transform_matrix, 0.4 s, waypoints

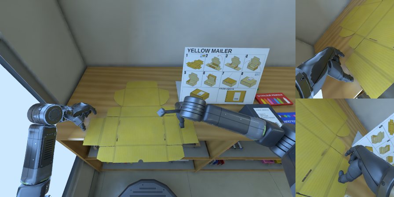R 416 -157 39, -8 -13 -99, 100 0 -9, 40, tips 16 13 115, 15 91 126, 6 44 75, -10 40 66, -21 39 60. L 416 289 32, 0 -1 -100, -96 29 0, 54, tips 15 1 126, 15 -94 126, 6 -43 71, -10 -40 63, -21 -39 57. Base. Head 0 47. Camera 86 0 572, 66 0 -75, 0 -100 0
right matrix: -0.014 0.996 -0.085 0.416 0.991 0.003 -0.134 -0.157 -0.133 -0.086 -0.987 0.039; gripper: 0.040; thumb: 0.016 0.013 0.115; index: 0.015 0.091 0.126; middle: 0.006 0.044 0.075; ring: -0.010 0.040 0.066; little: -0.021 0.039 0.060
left matrix: -0.295 -0.956 -0.001 0.416 -0.956 0.295 -0.007 0.289 0.007 -0.001 -1.000 0.032; gripper: 0.054; thumb: 0.015 0.001 0.126; index: 0.015 -0.094 0.126; middle: 0.006 -0.043 0.071; ring: -0.010 -0.040 0.063; little: -0.021 -0.039 0.057
base: 0.000 0.000 0.000
head: 0.000 0.820

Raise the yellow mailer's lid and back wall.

right matrix: -0.081 0.992 -0.093 0.482 0.992 0.071 -0.108 -0.122 -0.101 -0.101 -0.990 0.061; gripper: 0.036; thumb: 0.016 0.015 0.109; index: 0.015 0.088 0.121; middle: 0.006 0.044 0.073; little: -0.021 0.039 0.059
left matrix: -0.213 -0.977 -0.001 0.400 -0.977 0.213 -0.006 0.234 0.006 0.000 -1.000 0.056; gripper: 0.072; thumb: 0.015 0.012 0.123; index: 0.015 -0.106 0.123; middle: 0.006 -0.043 0.074; ring: -0.010 -0.040 0.066; little: -0.021 -0.039 0.059
